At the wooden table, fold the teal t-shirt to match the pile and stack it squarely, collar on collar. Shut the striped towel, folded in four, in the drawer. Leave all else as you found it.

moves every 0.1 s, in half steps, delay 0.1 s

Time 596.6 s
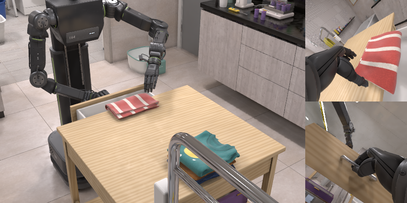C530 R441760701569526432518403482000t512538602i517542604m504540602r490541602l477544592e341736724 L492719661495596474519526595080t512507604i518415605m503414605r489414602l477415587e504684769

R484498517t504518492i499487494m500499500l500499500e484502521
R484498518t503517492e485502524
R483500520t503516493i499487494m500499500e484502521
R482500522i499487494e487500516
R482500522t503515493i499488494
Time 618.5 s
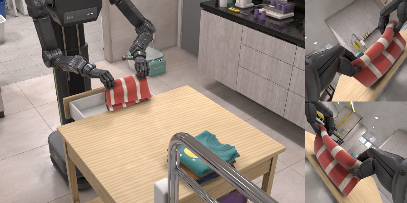C530 R448711652553578468567438460009t514529604i517551605m503551605r489548603l476547592e363708730 L481711674510578438488563577007t513468604i517449605m503449604r489453603l477452592e486692793

Re497500492
hold
R497498501
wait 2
R495498504502500501500e494500495 L498498504502502501500
R492498507e488500493 L496498507504502502500
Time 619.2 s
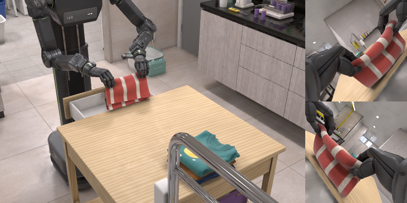C530 R448711652552579468568439459009t514529604i517551605m503551605r489548603l476547592e362708729 L481711674509579439488562578007t513468604i517449605m503449604r489453603l477452592e487691793

R490498511504498502500 L492498511504502502500
R488498514505498503500 L490498515505502503500
R487498516506496505500e487502495 L489498517507502504500
R485500515506496505500e482502491 L491498518507504504500
R485500515506496505500e482502491 L490498519509504505500
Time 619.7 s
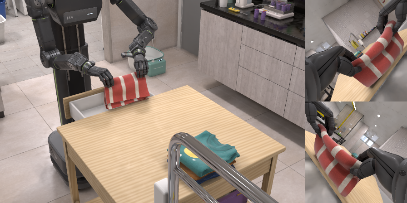C530 R446710654551581471569441458009t514529604i517551605m503551605r489548603l476547592e360709729 L480710676507581441488559580007t513468604i517449605m503449604r489453603l477452592e489690794

R484498517508496506500 L490498519509504505500
R484498517510496507500i500487496m500495499 L488498519509504505500
R484498517510496507500 L488498519511504506500
R487498516510496507500t500519492m500495498r500497499 L491498518511504506500
R488498514510496507500t500520492m500495498l500499500 L492498516511504506500m500504499
